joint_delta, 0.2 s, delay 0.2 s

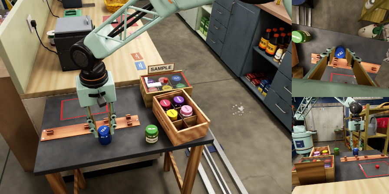R joints -53 58 72 0 51 -130, 615 768 80, 0 0 -100, -5 100 0, 47. Torso joints 164. Base. Camera 7 737 740, 75 -17 -64, -22 -98 0

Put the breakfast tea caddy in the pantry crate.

R502478502500519578490 B500500500
